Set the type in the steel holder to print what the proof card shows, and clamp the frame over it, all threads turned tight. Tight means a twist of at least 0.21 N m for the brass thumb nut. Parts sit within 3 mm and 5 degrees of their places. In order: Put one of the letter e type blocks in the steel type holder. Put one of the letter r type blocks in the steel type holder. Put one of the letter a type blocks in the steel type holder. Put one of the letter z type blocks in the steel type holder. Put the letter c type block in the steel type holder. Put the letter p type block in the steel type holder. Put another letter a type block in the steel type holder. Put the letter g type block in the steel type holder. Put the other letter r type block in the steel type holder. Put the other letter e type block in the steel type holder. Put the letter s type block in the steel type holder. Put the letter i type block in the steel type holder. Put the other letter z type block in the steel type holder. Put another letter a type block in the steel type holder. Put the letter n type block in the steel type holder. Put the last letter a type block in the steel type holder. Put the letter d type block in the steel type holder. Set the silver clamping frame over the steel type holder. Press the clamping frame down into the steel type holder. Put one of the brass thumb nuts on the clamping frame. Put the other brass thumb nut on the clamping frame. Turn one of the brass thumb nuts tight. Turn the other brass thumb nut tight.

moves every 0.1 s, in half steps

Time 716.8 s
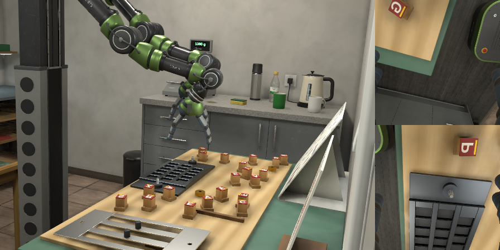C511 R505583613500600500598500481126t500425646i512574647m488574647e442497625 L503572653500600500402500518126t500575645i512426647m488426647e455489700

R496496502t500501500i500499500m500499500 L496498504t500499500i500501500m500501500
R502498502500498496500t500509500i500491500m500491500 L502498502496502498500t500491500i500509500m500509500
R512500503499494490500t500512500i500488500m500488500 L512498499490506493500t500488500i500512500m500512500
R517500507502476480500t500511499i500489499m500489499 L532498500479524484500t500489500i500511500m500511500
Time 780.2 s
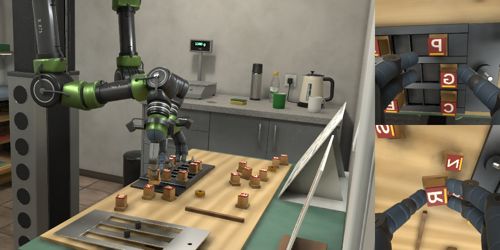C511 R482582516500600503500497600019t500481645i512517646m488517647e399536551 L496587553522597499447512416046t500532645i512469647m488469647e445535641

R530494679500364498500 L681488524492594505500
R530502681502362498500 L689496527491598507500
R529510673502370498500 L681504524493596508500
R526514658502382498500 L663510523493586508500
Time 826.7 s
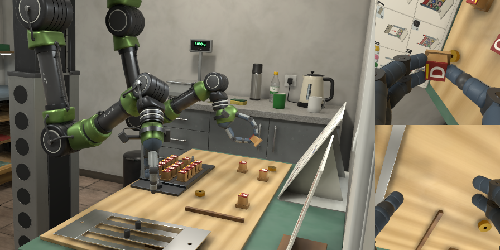C511 R480585495504600503492497600081t500450645i512548647m488549646e410572544 L558576602577555468444583506019t500517645i512480646m488481646e454572647

R461512306494578500500 L412496471595588459500
R465512325494572500500 L412496471595588463500
R472512365494554500500 L414498471597590469500
R481512410496536500500 L414502473596592475500
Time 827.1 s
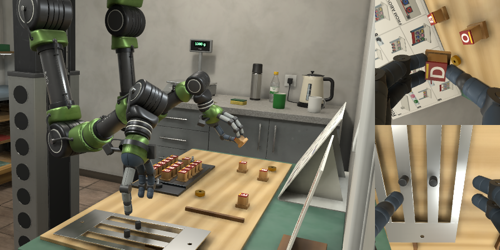C511 R474587466505600500531499595081t500450645i512549647m488549646e417569533 L544576597572557459481572567019t500517645i512480646m488481646e444573649

R490516453496520500500 L418504474595594485500
R496518480 L420506474595596493500
L422508474590600499500
L424510474588604503500
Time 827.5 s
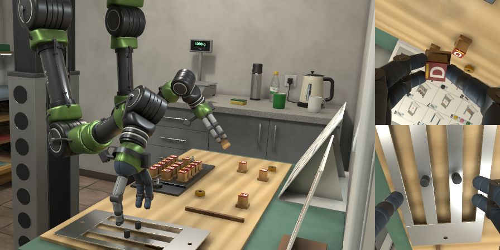C511 R473590460505600498539500592081t500450645i512549647m488549646e418568531 L531577592554574460528529591019t500517645i512480646m488481646e441573650

R500502502500500500500 L426512474582608504500
L424512474578612506500
L424514474569614509500
L426514474565618513500
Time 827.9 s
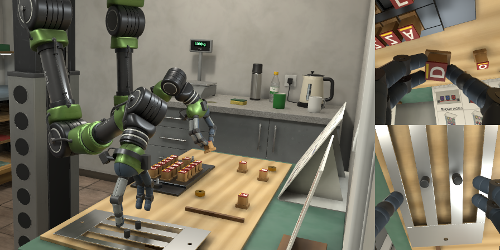C511 R473591460504600498539500592081t500450645i512549647m488549646e418568531 L518579588530591471577495563019t500517645i512480646m488481646e440573650

L426514472559620517500
L428514472555622518500
L432514473547618520500
L438514475538608521500
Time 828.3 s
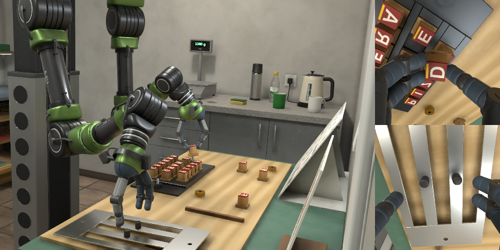C511 R473591460504600498539500592081t500450645i512549647m488549646e418568531 L506582584507599489600493501019t500517645i512480646m488481646e440573649

L451510482527582518500
R498498502 L467506489517556513500
hold
L492500499504514504500
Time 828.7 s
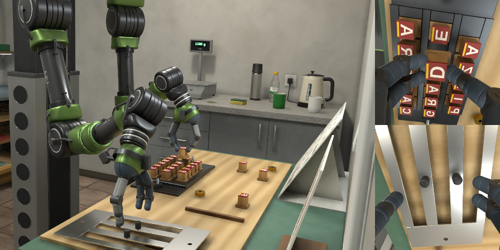C511 R473591460504600498539500592081t500450645i512549647m488549646e418568531 L500584582498600500594502465019t500517645i512480646m488481646e442573647

Lt500490497i500510497m500510497
hold
hold
hold
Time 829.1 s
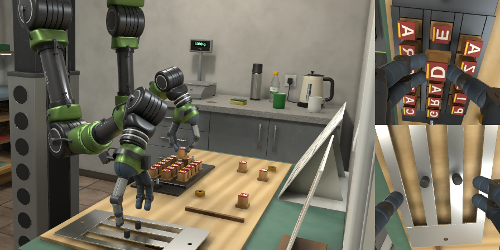C511 R473591460504600498539500592081t500450645i512549647m488549646e418568531 L499584581496600502592504462019t500517645i512481646m488481646e442573647

hold
hold
R500498504 L500500506
hold
hold
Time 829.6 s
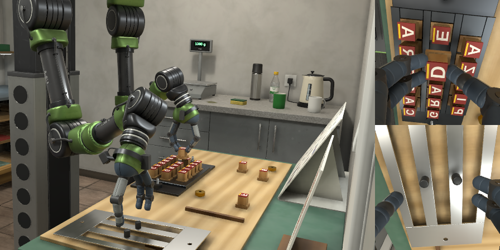C511 R473591460504600498539500592081t500450645i512549647m488549646e418568531 L499584582496600502592504462019t500517645i512481646m488481646e442573647

hold
hold
R498516504t500504500i500496500m500495500 L500516502
R498534504t500512500i500488500m500488500 L502534502498502502500
R498546504t500512500i500488500m500488500 L502544502t500490496i500508497m500508497
